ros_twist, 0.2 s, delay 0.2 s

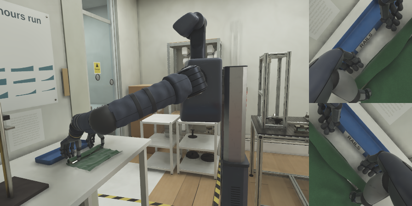R 619 6 29, 1 0 -100, 99 11 1, 51, tips 15 14 125, 21 80 126, 4 80 125, -13 80 122, -28 82 109. L 644 160 29, 0 0 -100, -90 43 0, 51, tips 15 -14 125, 21 -80 125, 4 -79 125, -13 -80 122, -27 -81 109. Base. Camera 1 976 421, 26 -95 -14, -97 -26 -4

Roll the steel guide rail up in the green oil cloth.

right_twist: {linear: {x: -0.053, y: 0.008, z: 0.087}, angular: {x: 0.00, y: 0.00, z: 0.00}}
right_gripper: {position: 0.050}
right_thumb: {thumb_x: 0.000, thumb_y: 0.000, thumb_z: 0.000}
right_index: {index_x: 0.000, index_y: 0.000, index_z: 0.000}
right_middle: {middle_x: 0.000, middle_y: 0.000, middle_z: 0.000}
right_ring: {ring_x: 0.000, ring_y: 0.000, ring_z: 0.000}
right_little: {little_x: 0.000, little_y: 0.000, little_z: 0.000}
left_twist: {linear: {x: -0.045, y: 0.010, z: 0.087}, angular: {x: 0.00, y: 0.00, z: 0.00}}
left_gripper: {position: 0.050}
left_thumb: {thumb_x: 0.000, thumb_y: 0.000, thumb_z: 0.000}
left_index: {index_x: 0.000, index_y: 0.000, index_z: 0.000}
left_middle: {middle_x: 0.000, middle_y: 0.000, middle_z: 0.000}
left_ring: {ring_x: 0.000, ring_y: 0.000, ring_z: 0.000}
left_little: {little_x: 0.000, little_y: 0.000, little_z: 0.000}
cmd_vel: {linear: {x: 0.000, y: 0.000}, angular: {z: 0.00}}
